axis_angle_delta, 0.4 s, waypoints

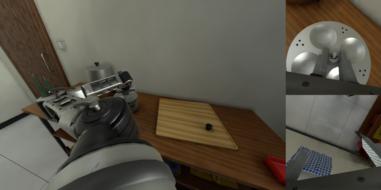R 303 -353 514, 0 0 -100, 0 100 0, 110. L 135 691 145, 4 65 -76, 100 -6 -1, 21. Base. Head 72 31. Camera 68 86 484, 27 82 -51, 95 -31 0

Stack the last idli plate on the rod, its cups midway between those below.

right position: 0.0 0.0 0.0
left position: 0.0 0.0 0.0; gripper: 5.3
head: -0.2 0.0
